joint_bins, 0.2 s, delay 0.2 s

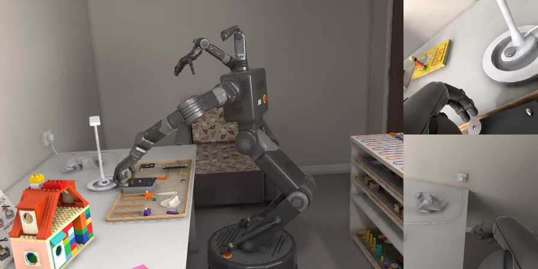R joints 105 61 -63 102 -82 83 -133, 461 -225 478, -5 41 -91, 99 12 0, 96, tips 15 -12 123, 21 106 124, 4 106 125, -13 107 122, -28 104 102. L joints 55 87 -82 95 44 -39 71, 412 571 56, 0 0 -100, -84 -55 0, 34, tips 15 -22 124, 24 -71 125, 6 -71 125, -10 -40 62, -22 -40 58. Torso joints 284. Base. Camera -648 1992 696, 41 -88 -24, -91 -40 -7

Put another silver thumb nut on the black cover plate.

128 128 128 128 128 128 128 255 128 128 128 128 128 128 128 128 128 128 128 128 128 128 128 131 131 131 132 134 124 122 91 128 128 128 128 128 128 128 128 128 128 128 129 128 128 128 128 128 128 128
